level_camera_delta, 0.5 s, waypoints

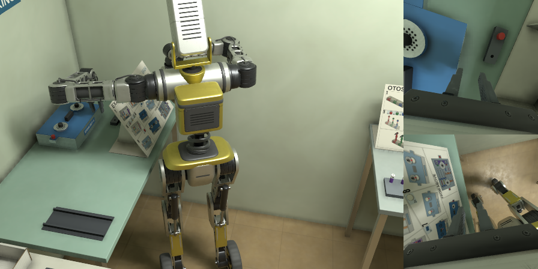R -147 1083 1750, 0 100 0, 98 0 -18, 26. L -522 1184 1757, 6 99 11, 98 -4 -18, 34. Base. Camera 2105, -1 61 79, 100 1 0

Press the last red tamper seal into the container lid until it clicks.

R500501500 L576515576508536502500 B500500500
